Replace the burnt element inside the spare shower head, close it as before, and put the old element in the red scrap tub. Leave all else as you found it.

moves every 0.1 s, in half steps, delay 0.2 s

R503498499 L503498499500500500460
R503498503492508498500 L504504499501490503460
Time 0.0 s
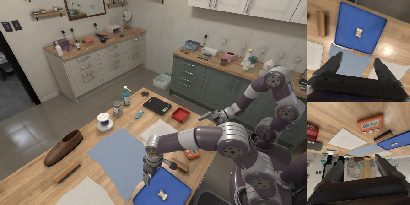C540 R583690419421561492518511402094e644588407 L504687338499600500447499415094e563594323

R504500508482518496500 L505512497505472504466
R506502515465538493500 L509524499508446507500
R505502523447558489500 L512538496513418511500
R506500527439570488500 L515546494520402511500
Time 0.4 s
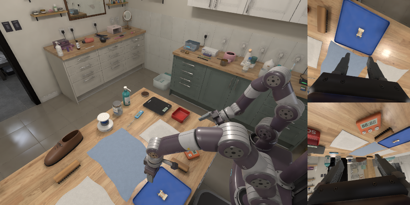C540 R583690420422562494508501400094e644588407 L505689338497600502460501408052e563594322

R507502530436576490500e503490490 L516548495525396508500
R507502530437578494500e503492490 L516544495528394505500
R509500530438580496500e506494489 L517540493531394502500
R509500530439582499500e503492490 L519534494534396500500
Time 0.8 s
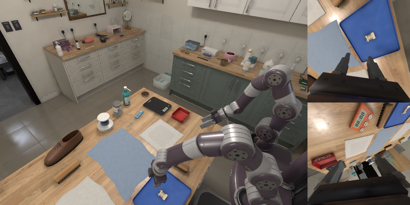C540 R584690426427569504457459419094e644586406 L508700337486598511530515406052e565594320

R509502530441584502500e499494496 L521528492537400497500
R507500530443584507500e501498492 L521524492540400494500e506504489
R507498530446584510500 L521524492542402493500
R507498530448586512500 L520526490545404490500
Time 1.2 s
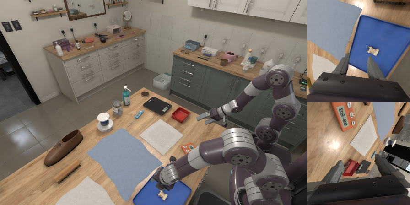C540 R585691433434573515425436483094e644585405 L512707336474594521586532460052e566595317

R510500528449586515500 L520524492550404489500
R510500528452586518500 L520524492552406488500
R509500530455588521500 L520524492554412484500
R508498532456588525500 L517520493545430485500
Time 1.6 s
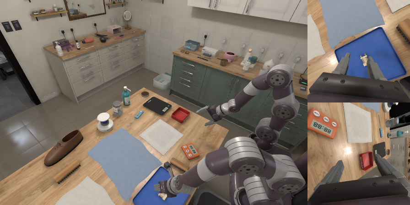C540 R587691439441576527443437553094e644584404 L516713334463588530589525537052e570600314

R508498532457588528500 L510512495530454491500
R509500530460586531500 L507506498515476494500
R509500530463586534500 L504502499505492497500
R509498530465586537500
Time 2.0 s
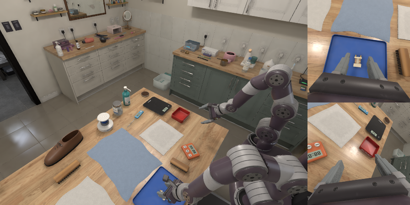C540 R588691446448576539503457590094e642585404 L519717333455582536564501577052e573606311

R507498530467584537500
R507498523474572534500
R507498517484550524500
R505500510491528514500
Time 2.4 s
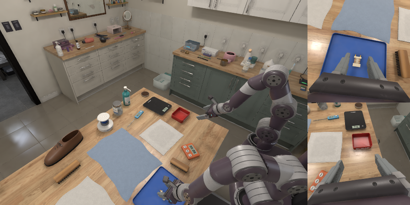C540 R589692452456575549566489575094e640586405 L519717333455582536563500578052e573606311

hold
R502498501499502502500
R503498499
hold
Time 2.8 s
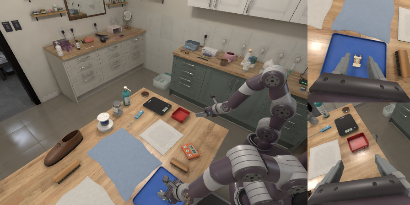C540 R590692454459574553579500561094e638586405 L519717333455582536563500578052e573606311

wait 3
L503498499
R504498499
L503496499
hold
hold
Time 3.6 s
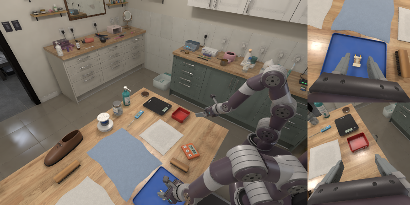C540 R590692454459574553579500562094e639586405 L519717333455582536563500578052e573606311

L502500501500500500496
L504508499
L505516497
L508530496
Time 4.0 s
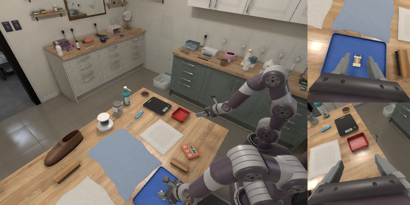C540 R590691454459574553579500562094e639586405 L519717333455582536563500578048e573606311

L508542494
L508548494
L506544496
L504538499500498500500
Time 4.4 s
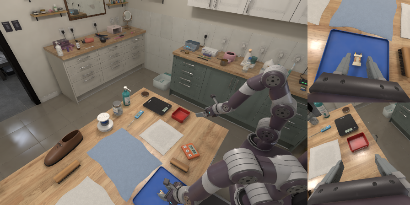C540 R590691454458574553579500562094e639586405 L521723332456582536563500578048e571611310

L503530499
L503520499
L502508501
L502502501
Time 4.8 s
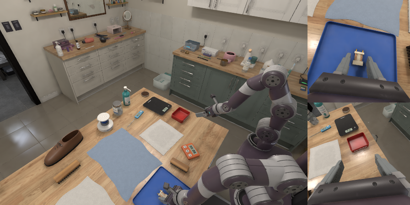C540 R590691454459574553579500562094e639586405 L521732332456582536563499578048e568619310

hold
hold
L503498499500500500460
L503498499500500500460
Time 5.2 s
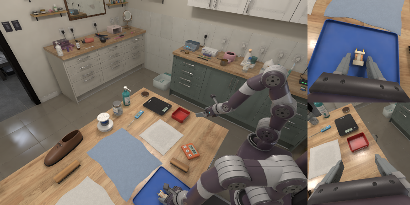C540 R590691454459574553579500562094e639586405 L521734332455582536563500578048e567620310

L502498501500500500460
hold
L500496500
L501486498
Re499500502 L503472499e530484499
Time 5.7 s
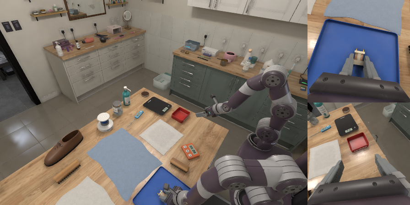C540 R590691454459574553579500562094e639586405 L521734332456582536563500578031e567620310

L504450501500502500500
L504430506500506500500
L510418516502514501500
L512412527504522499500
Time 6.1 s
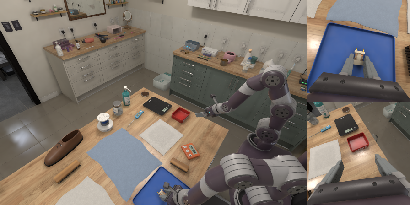C540 R590692454459574553579500562094e639586405 L521728332455582536563500578031e572616310

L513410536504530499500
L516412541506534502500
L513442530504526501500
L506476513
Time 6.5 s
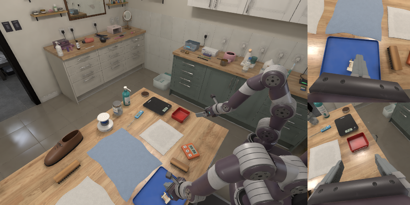C540 R590691454459574553579500562094e639586405 L523710336460581543573499568000e578601310

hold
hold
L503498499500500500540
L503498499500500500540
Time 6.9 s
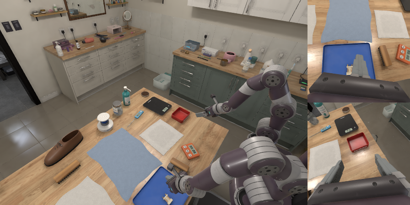C540 R590691454459574553579500562094e639586405 L524702340465580548580499560000e580596311

L502498501500500500540
L502498501500500500518
hold
hold
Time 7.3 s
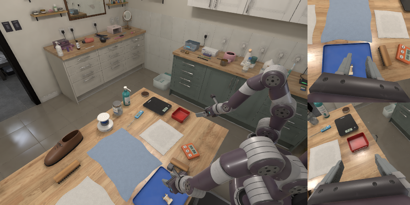C540 R590691454459574553579500562094e639586405 L524702340465580548580499560043e580596311

hold
L502504494500498500500
L504514489500496500500
L506528477498492499500
L508544463498488499500
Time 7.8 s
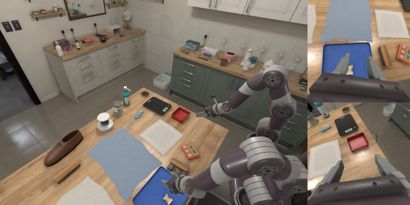C540 R590691454459574553579500562094e639586405 L524703340465580548580499560052e579596311

L511552455498484499500
L511554453496484501500e482534484
L509546459496486501500
L507534471498490499500
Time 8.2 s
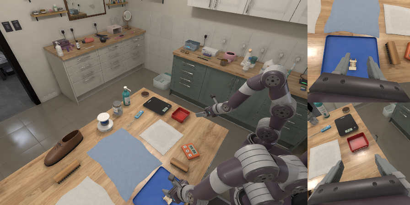C540 R590691454459574553579500562094e639586405 L526713332461581544574499567052e577601308

L505518485498494499500
hold
L503498499
hold
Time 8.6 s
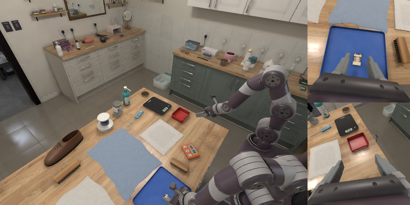C540 R590691454459574553579500562094e639586405 L527719327459582540570500572052e574606306

hold
L500500500500500500497
L500510500
L503522499500498500500
L504540499
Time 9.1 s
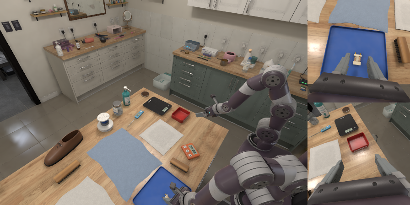C540 R590691454459574553579500562094e639586405 L527719327459582540570500572048e575606306

L503550499499498502500
L503548499
L503540499500498500500
L501526498
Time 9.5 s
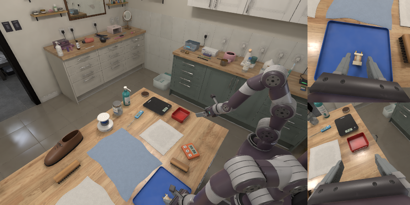C540 R590691454458574553579500562094e639586405 L527727327458582540569500573049e571613305

L503514499
L503504499
hold
hold
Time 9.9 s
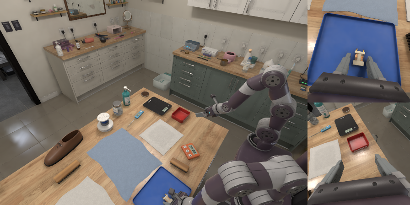C540 R590691454459574553579500562094e639586405 L528734326458582539568500573049e569619305

L502502501
L500504500
hold
hold
hold
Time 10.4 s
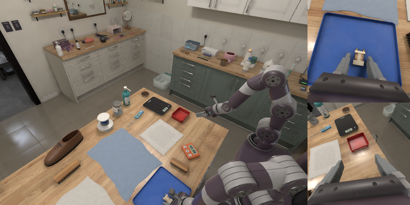C540 R590691454458574553579500562094e639586405 L528734326458582539568500573049e569620305

L500504500500500500460
L500504500500500500460
L500504500500500500468
hold
L500496500
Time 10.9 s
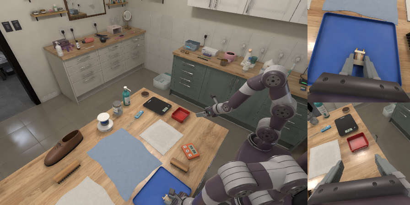C540 R591691454458574553579500562094e639586405 L528734326458582540568500573031e569620305

L500484500
L501458503
L503432503500502500500
L504416512502508501500
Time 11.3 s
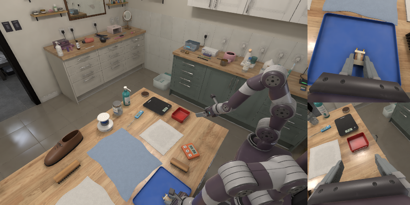C540 R590692454459574553579500562094e639586405 L528733326458582539568500573031e569618305

L506408525504518501500
L507404536504524501500
L508402540506528500500
L510408554508532502500
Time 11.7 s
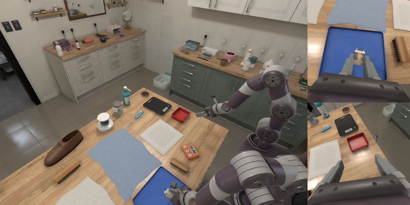C540 R590691454459574553579500562094e639586405 L528716329460581542572500569031e576605306

L511424569508532502500
L511444588510530503500
L512460605509530505500
L512472599509526505500
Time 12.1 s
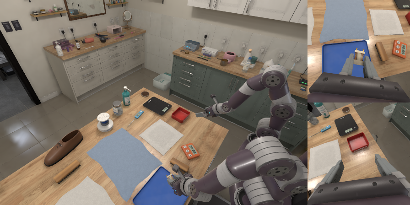C540 R590691454459574553579500562094e639586405 L529698340468579552585499552031e583592309

L509480575509518505500
L507488544507512504500
L503492518
L501496503
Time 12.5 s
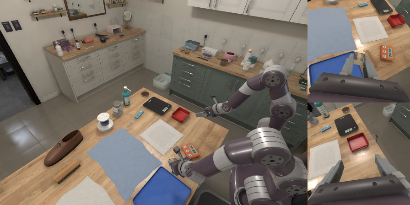C540 R590692454459574553579500562094e639586405 L531692360476575561593500537031e584591315

hold
hold
R503494499 L502494501
R503480499e500482500 L502482501e497480501
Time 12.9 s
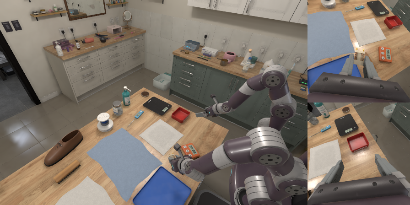C540 R590691454459574553579500562094e639586405 L532691362477574563594500534031e584591316

R502464501e497464501 L503464499e496464501
R500454500e497456501 L503454499e500454500
R501452498e503456499 L503452499e503454499
R503454499e500456500 L503454499e500456500
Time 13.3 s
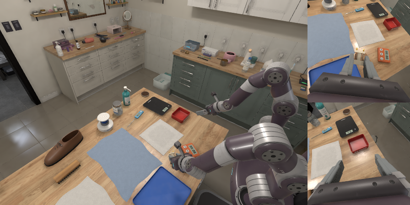C540 R590686454458574553579500562094e639582405 L532686362477574563594500534031e584587316

R503466499e494464504 L503466499e496466501
hold
hold
hold
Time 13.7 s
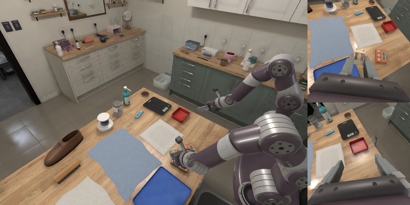C540 R590678454458574553579500562094e639573405 L532678362477574563594500534031e584578316

hold
hold
B499499501
B498497503
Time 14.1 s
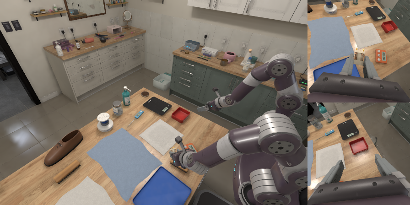C540 R590678454459574553579500562094e639573405 L532678362477574563594500534031e584578316

B496493506
B493489509
B490485513
B488481517
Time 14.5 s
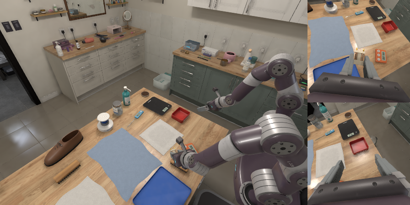C540 R590678454458574552578500563094e640573406 L533678361476574563594500535031e585578316

B485477520
B483474522
B481471525
B479467529
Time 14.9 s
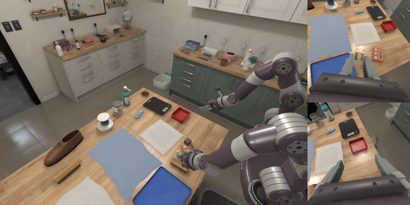C540 R594678455455574550575500567094e645573409 L542678360473574562592500540031e595578317

B477463532
B475460535
B474457537
B472455539
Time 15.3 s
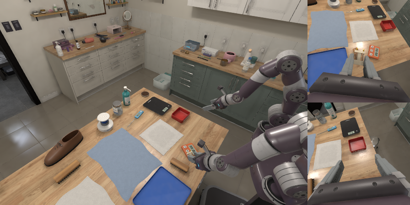C540 R600678458451574546568500573094e654573416 L556678358468574559588500548031e612578320

B470452541
B469449544
B468447546
B466445548
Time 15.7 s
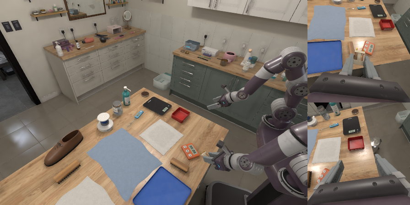C540 R607678462446574540559500581094e666573427 L576678358461574555581500558031e635578327

L501498503 B465442549
B464441551
B463439552
B463438553
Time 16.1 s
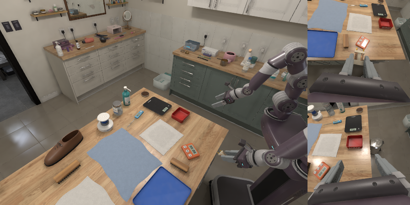C540 R615678468441574531547500588094e678573442 L599678361453574548572500570031e662578338

B462436554
B462436555
B461435556
B461436556
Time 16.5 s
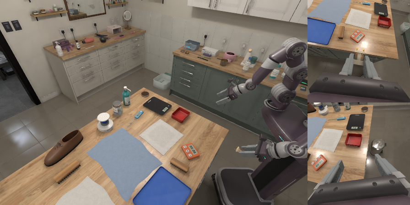C540 R623678477436574521532500595094e689573461 L624678368446574540560500580031e690578355

B461435555
B461434556
B461435555
B461436555
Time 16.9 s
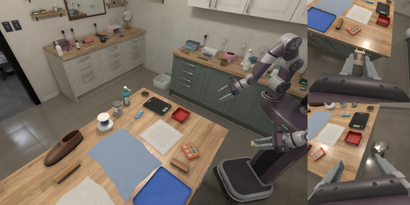C540 R630678486434574511516500599094e697573482 L649678379440574531545500589031e716578378

B462437555
B463438554
B463439553
B464441551
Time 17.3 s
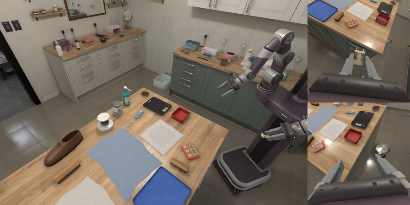C540 R634678497433574499499500600094e701573504 L671678395436574520530500595031e737578405

B465442549
B466444547
B468446546
B469449545
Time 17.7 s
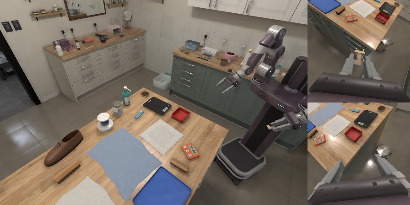C540 R637678508434574489484500599094e702573524 L689678412433574510515500599031e753578432

B470452542
B471454540
B474457537
B475460534
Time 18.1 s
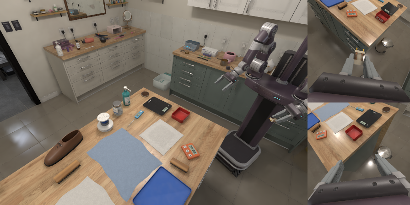C540 R638678517436574480471500596094e700573542 L702678429433574501502500600031e763578458

B477463532
B479467529
R501498498 B481470526
B483473523
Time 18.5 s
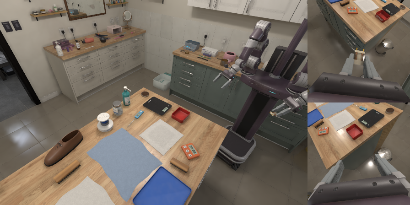C540 R637678524438574474462500592094e697573556 L710678443433574494492500600031e768578478

B485477520
B487481517
B490485514
B493489510
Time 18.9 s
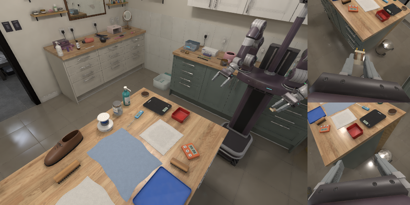C540 R637678529440574470456500590094e694573565 L715678453433574490485500599031e770578493

B495492506
B497496503
hold
hold
